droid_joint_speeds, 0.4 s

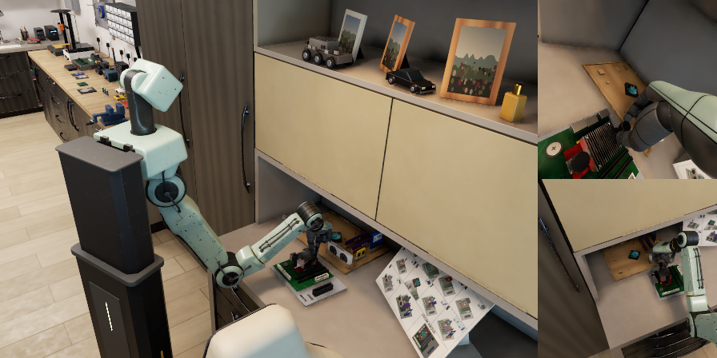R joints 38 20 107 24 -96 -33, 572 -261 89, 0 0 -100, 100 7 0, 13, tips 20 33 149, 21 77 151, 8 54 85, -14 50 75. Torso joints 552. Base. Camera -702 -895 1148, 73 49 -47, 56 -83 1

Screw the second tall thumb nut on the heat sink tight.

[0.00, 0.00, 0.00, 0.00, 0.00, 0.00, 1.00, -0.033, 0.029, -0.001, 0.033, -0.026, -0.001, 0.000, 0.000, 0.000, 0.000, 0.000, 0.000, 0.000, 0.000, 0.000, 0.000]
